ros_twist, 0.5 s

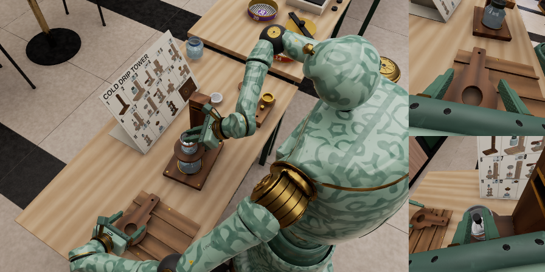R 453 141 218, 71 37 -60, 46 -89 1, 21. L 439 453 69, 14 -81 -56, -99 -17 0, 84. Base. Camera 16 566 1144, 36 -41 -84, -75 -66 0

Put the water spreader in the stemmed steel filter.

right_twist: {linear: {x: -0.042, y: -0.016, z: 0.057}, angular: {x: 0.00, y: 0.00, z: 0.00}}
right_gripper: {position: 0.021}
left_twist: {linear: {x: 0.000, y: 0.000, z: 0.000}, angular: {x: 0.00, y: 0.00, z: 0.00}}
left_gripper: {position: 0.084}
cmd_vel: {linear: {x: 0.000, y: 0.000}, angular: {z: 0.000}}
